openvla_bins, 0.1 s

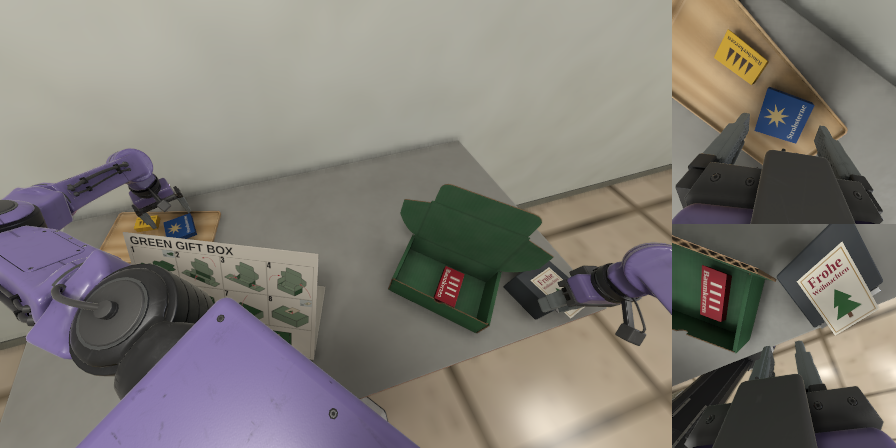R 485 179 612, -12 52 85, 99 5 11, 32. L -509 -27 842, -5 54 84, 80 -48 35, 94. Base. Head 35 54. Camera 750, 0 -58 -81

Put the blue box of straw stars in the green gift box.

128 128 128 128 128 128 88 129 132 133 128 133 135 254 128 128 128 128 128
